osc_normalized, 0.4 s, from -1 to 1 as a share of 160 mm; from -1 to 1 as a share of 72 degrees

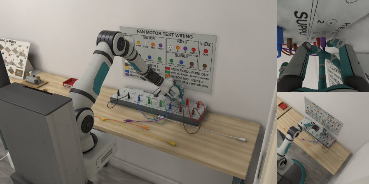R 741 -160 97, 35 -73 -59, 62 -29 73, 0, tips 0 -6 132, 28 -10 147, 4 4 134, -6 4 134, -111 -36 130. Base. Camera -489 -626 814, 75 47 -46, 51 -86 -5

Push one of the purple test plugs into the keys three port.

[0.000, 0.037, -0.039, 0.000, 0.000, 0.000, 0.93, 0.000, 0.000, 0.000, 0.000, 0.000, 0.000, 0.000, 0.000, 0.000, 0.000, 0.000, 0.000, 0.000, 0.000, 0.000, 0.000, 0.000, 0.000]
